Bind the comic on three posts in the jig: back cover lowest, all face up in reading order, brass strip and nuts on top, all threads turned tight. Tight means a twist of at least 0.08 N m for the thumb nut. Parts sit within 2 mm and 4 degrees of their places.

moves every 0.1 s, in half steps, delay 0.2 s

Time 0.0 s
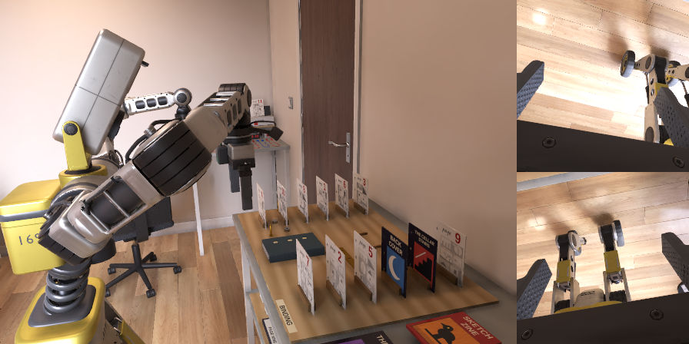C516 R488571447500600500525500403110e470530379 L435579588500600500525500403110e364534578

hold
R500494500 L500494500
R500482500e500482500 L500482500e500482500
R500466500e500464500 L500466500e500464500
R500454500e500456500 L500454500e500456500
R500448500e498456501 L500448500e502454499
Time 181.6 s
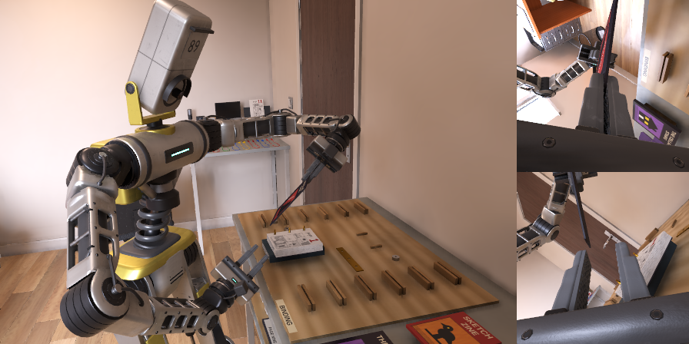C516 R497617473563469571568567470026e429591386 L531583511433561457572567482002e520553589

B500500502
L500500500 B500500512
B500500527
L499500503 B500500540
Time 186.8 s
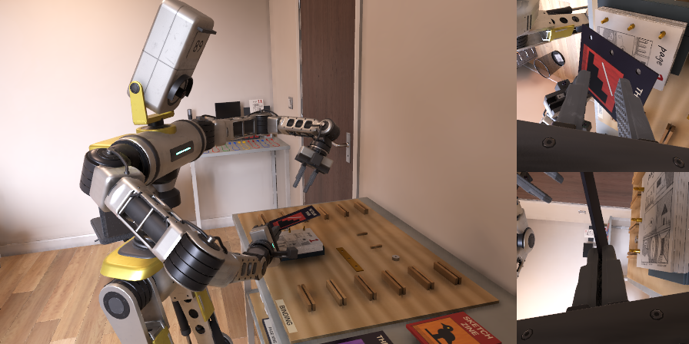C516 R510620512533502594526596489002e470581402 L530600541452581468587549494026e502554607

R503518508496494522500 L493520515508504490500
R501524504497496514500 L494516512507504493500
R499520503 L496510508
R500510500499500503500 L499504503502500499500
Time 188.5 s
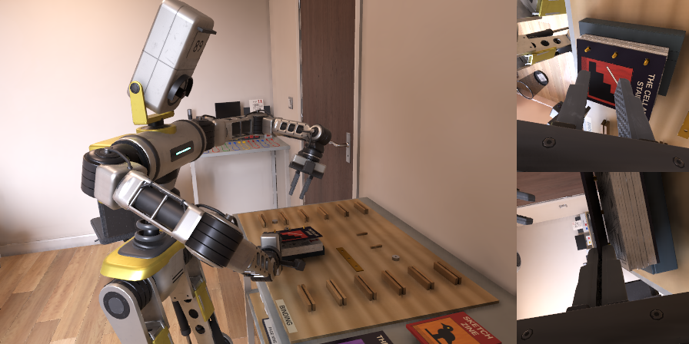C516 R511630514524514596503599485002e477576409 L527607546459588477591541494026e499554610

R500500500500500500511 L516512484504498495500
L536524468506494488500
L551534455510492483500e541500464
R501500497 L560542446514490481512
R501496480 L567542442515488480500
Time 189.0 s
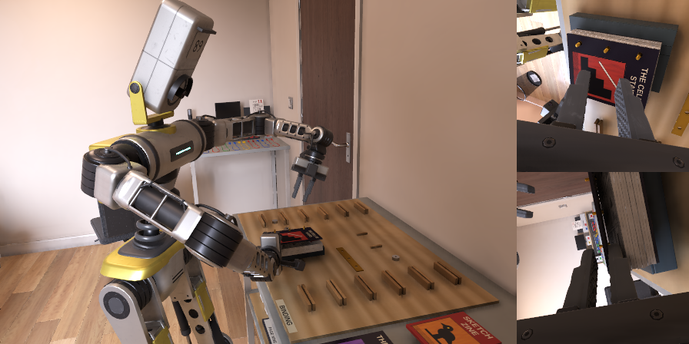C516 R511631514524514596503599484013e477576410 L531610543463590479593537496026e502555607

R499492460501502497500 L568544441515488480500
R484486438500506490500e469486448 L568544441516490477500
R468482425502512482500e444498429 L568544441516490477500
R457478418505516475500 L567544442514488478500
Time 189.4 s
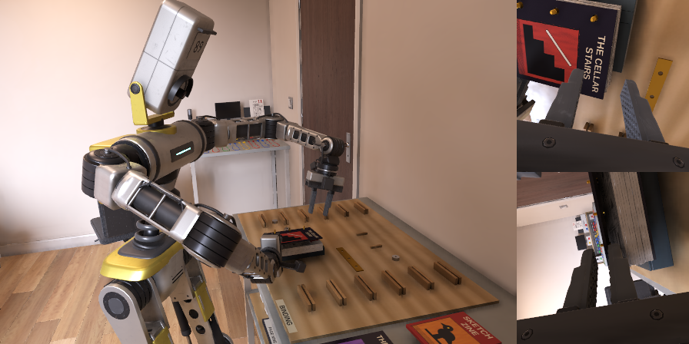C516 R511630509525514596503599485013e476575406 L545619530478597486597523508038e513556594

R449476416504518471500 L564548446514490478500
R446474416503520469500 L551558457510492483500
R446472416504520471500 L534564472506494488500
R449472416504518471500 L517554486
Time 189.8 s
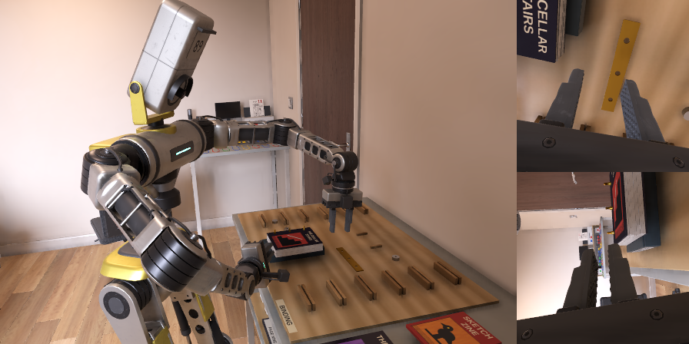C516 R501624489540506592522596485013e454576386 L561631516496600498598504517038e523561574

R449474416504518471500 L505540497
R446474416504520471500e400488467 L500520500
R446474418504520471500 L501506502
R455476429502516474500
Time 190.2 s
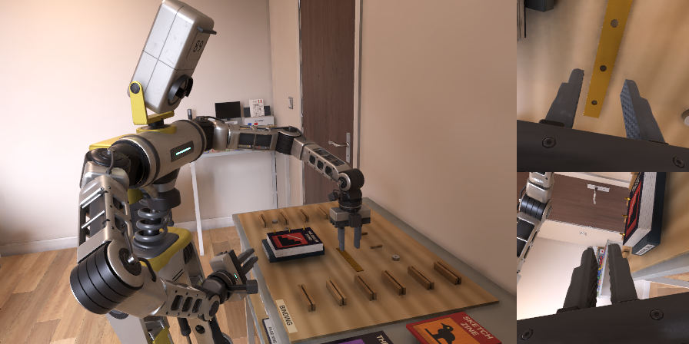C516 R489618471553493584540590482013e431574376 L564641514499600500598501519038e524565570

R467482445502512482500 L500500500
R481492469502506489500
R493498490 L500500500502500499500
hold
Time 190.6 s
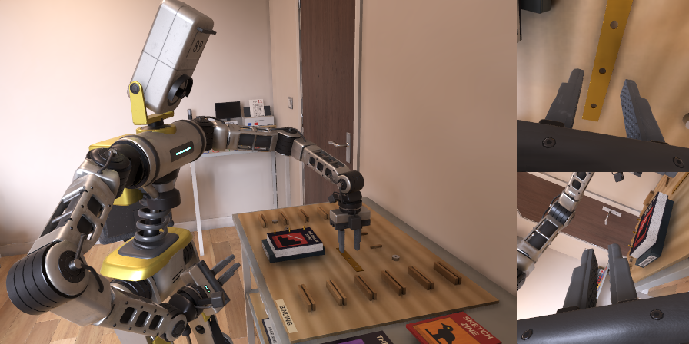C516 R480614456560482578552582478013e419570374 L564641514500600499598500519038e524565570

hold
hold
hold
L500518500
L498534501
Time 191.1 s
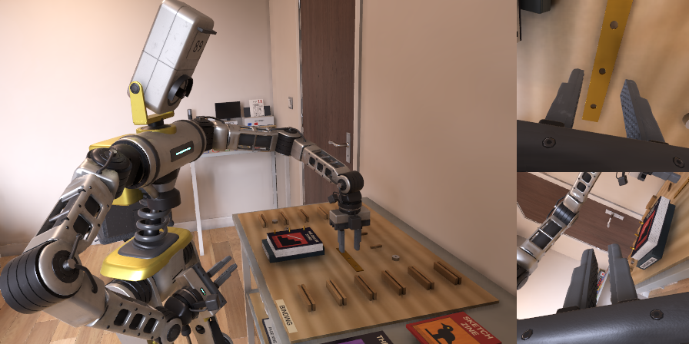C516 R480614456560481578553582478013e419570374 L564641514500600500598500519038e524565570

L498536501
L500528500
L500516500
hold
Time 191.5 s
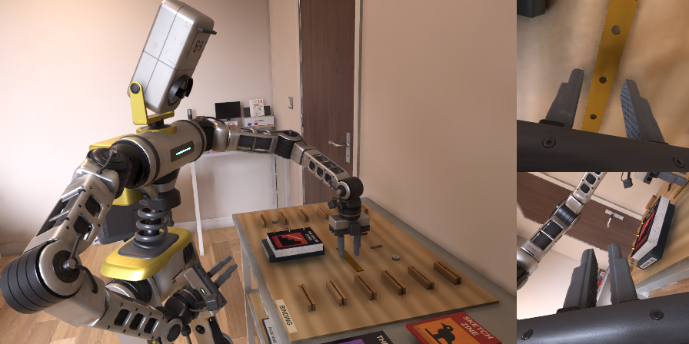C516 R480614456560481578553582478013e419570374 L564647514500600500598500519038e524568568

hold
L500500500500500500462
hold
hold
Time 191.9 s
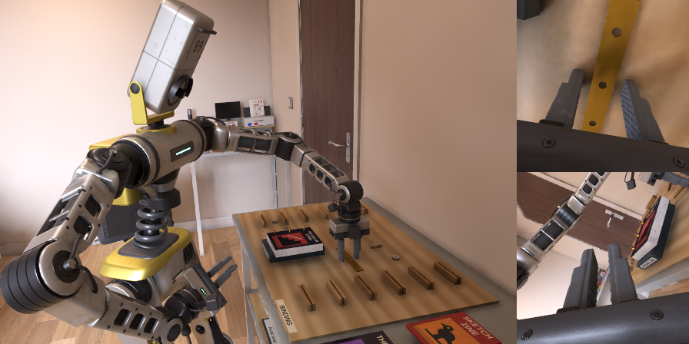C516 R480614456560481578553582478013e419570374 L564649514500600500598500519027e524569568

hold
L500496500
L498480501500502500500
L497460502500504500500
L486452507500516500500
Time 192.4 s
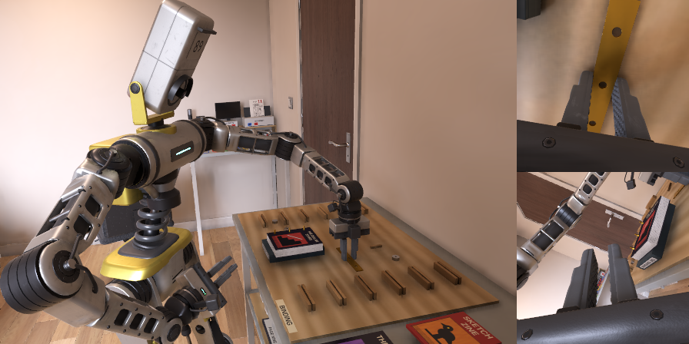C516 R480614456560481578553582478013e419570374 L564648514500600500598500519021e524569568

L476454512500528500500
L471464515500534500500
L470472516500536500500
L468476517501538502500
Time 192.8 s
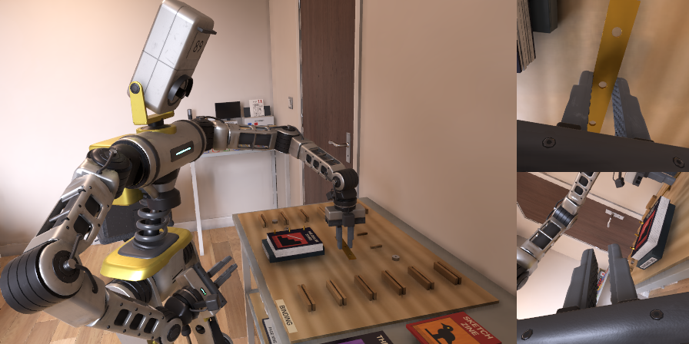C516 R480614456560481578553582478013e419570374 L560638516501600500600499501021e523563575

L468476517499536503500
L470476516498536501500
L470478516500536500500e489482527
L470480516500536500500e490482524
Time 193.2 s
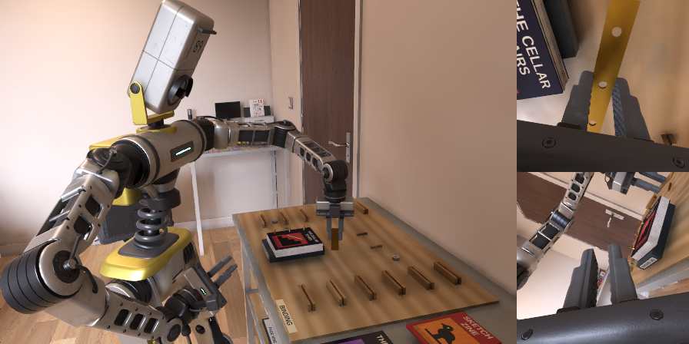C516 R480614456560481578553582478013e419570374 L554633519500600500597500476021e521561580

L471482518501536502500
L469486519501536502500
L470488516500536500500
L468490517500538500500
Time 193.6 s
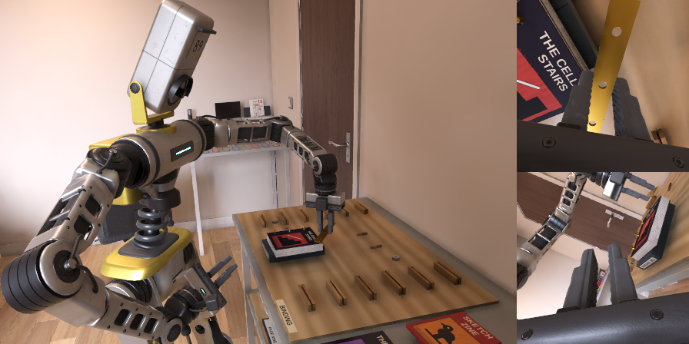C516 R480614456560481578553582478013e419570374 L546629524500600500585500447021e518557588

L468490517500536500500
L470494516500536500500
L470496516500536500500
L470498516501536502500
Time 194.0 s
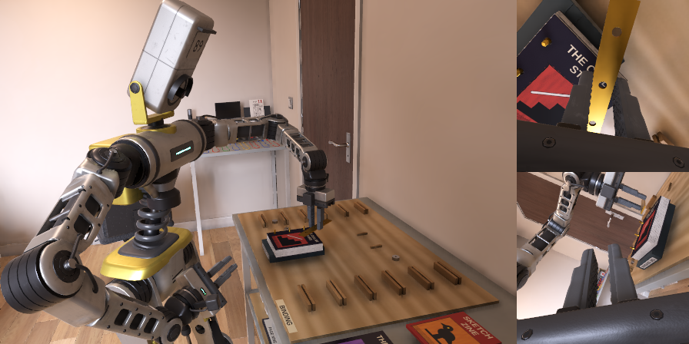C516 R480614456560481578553582478013e419570374 L539627527500600500567500425021e514556593

L470498516501536502500
L468498517500536500500
L469500519500536500500
L470500516500534500500
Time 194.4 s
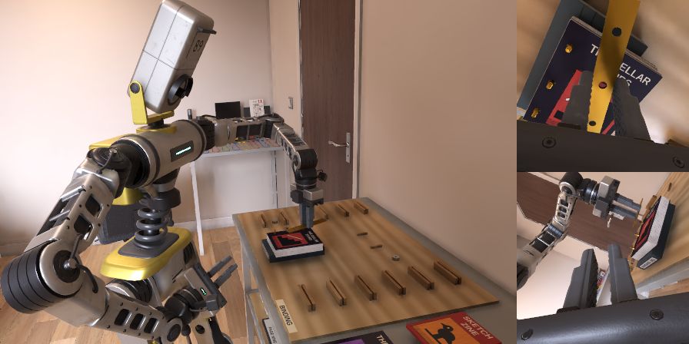C516 R480614456560481578553582478013e419570374 L533626531500600500543500410021e511556598

L475502513500532500500
L482508510501522502500
L490514507501512502500
L495512503
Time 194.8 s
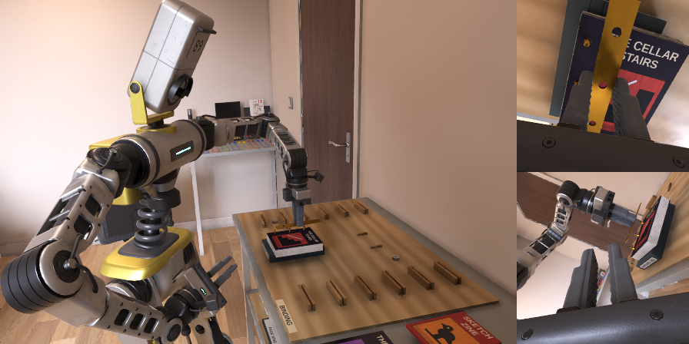C516 R480614456560481578553582478013e419570374 L527627534500600500523500403021e508556601

L498506501500502500500
hold
L500500500
hold
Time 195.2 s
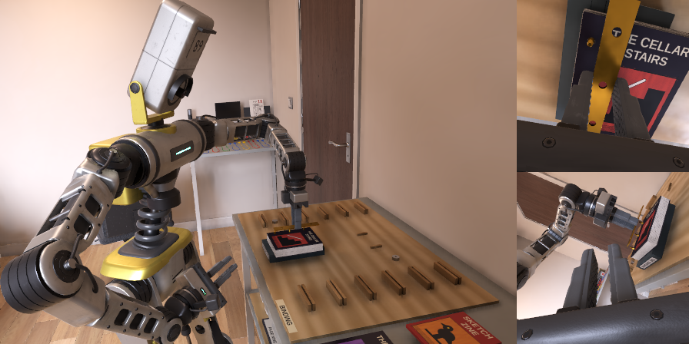C516 R480614456560481578553582478013e419570374 L526629535500600500519500402021e507556602

hold
L488500508492500498500
L479502515485500496500
L474504518485500496500
L477508516486500497500
L487512509
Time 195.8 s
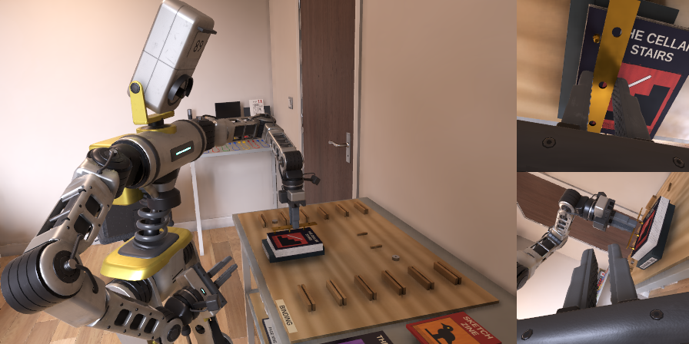C516 R480614456560481578553582478013e419570374 L524629536501600495519495402021e503556606

L495514503
L500516500
L500516500
L500512500506500501500
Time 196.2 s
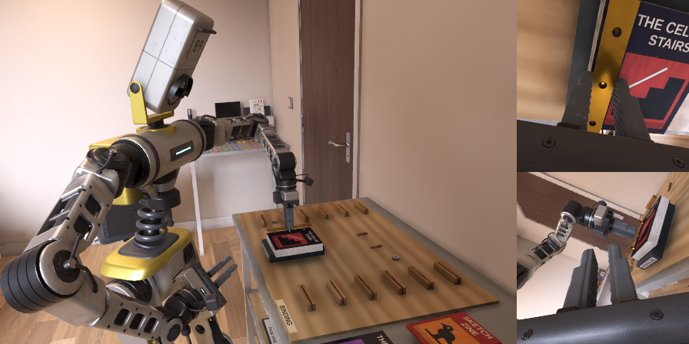C516 R480614456560481578553582478013e419570374 L521632538502599489519488402021e498557610

L500506500514500503500
L502502499517500503500e530498477
L502502499514500503500
L500500500508500502500
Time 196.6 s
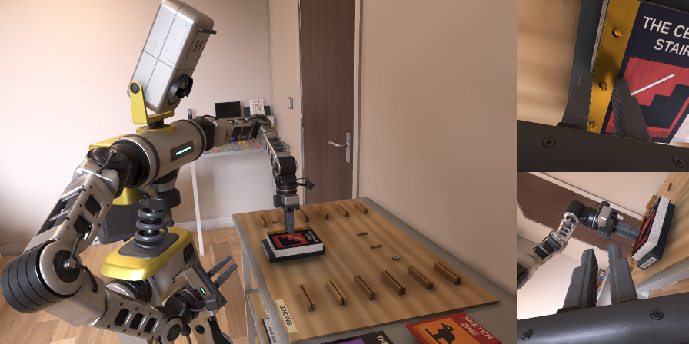C516 R480614456560481578553582478013e419570374 L521634538501600493519493402021e501558608

L500500500
hold
hold
L500500500500500500511
hold
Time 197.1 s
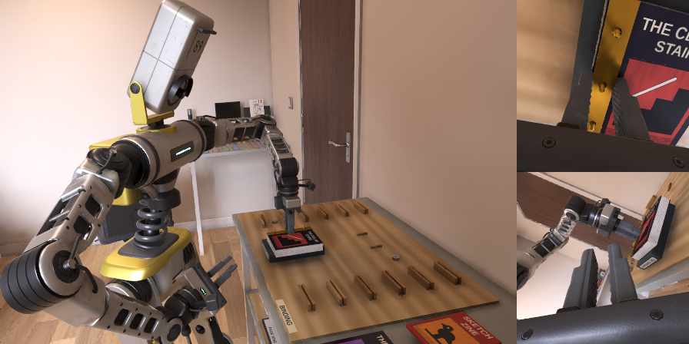C516 R480614456560481578553582478013e419570374 L521634538500600500519500402021e504557605

hold
hold
L500498500
L500484500
L501468502500498500500
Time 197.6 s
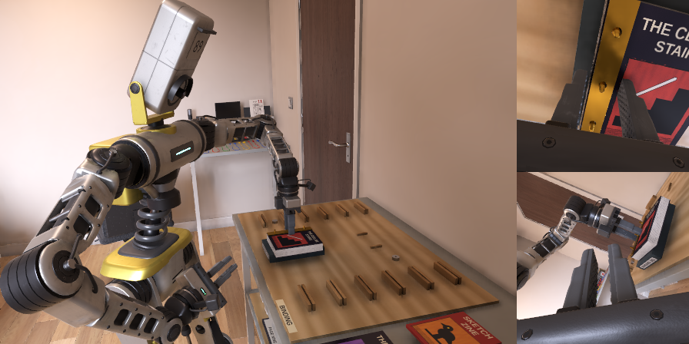C516 R480614456560481578553582478013e419570374 L521634538500600500519500402032e504557605

L509454503500488500500
L521448505500478500506
L527448508500472500500
L531452510500470500500
